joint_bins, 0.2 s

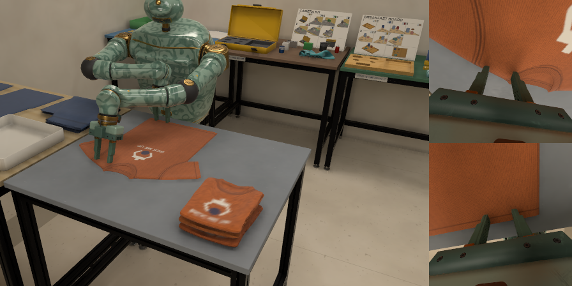R joints 101 -5 -90 107 -132 112 76, 346 92 25, -1 0 -100, 0 -100 0, 45. L joints 94 8 -70 51 88 -99 -109, 730 91 23, 31 0 -95, -1 100 0, 45. Torso joints 180. Base. Camera 1633 915 686, -81 -36 -45, -42 91 3

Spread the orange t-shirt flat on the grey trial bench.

127 128 127 128 127 127 129 104 127 128 128 128 127 130 128 105 128 128 128 128
